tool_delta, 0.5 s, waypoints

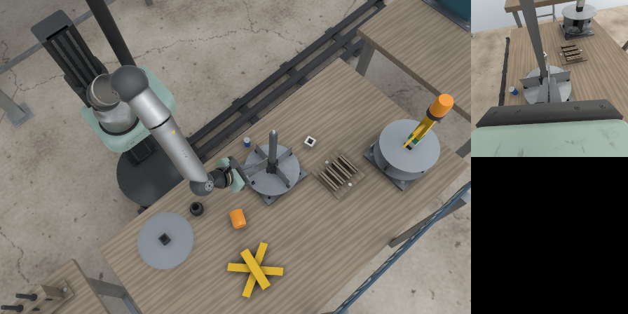R -21 1251 491, 70 56 44, 53 0 -85, 1. Base. Camera 2178, -6 92 39, 100 7 0

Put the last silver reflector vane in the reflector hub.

R480487537510500493499
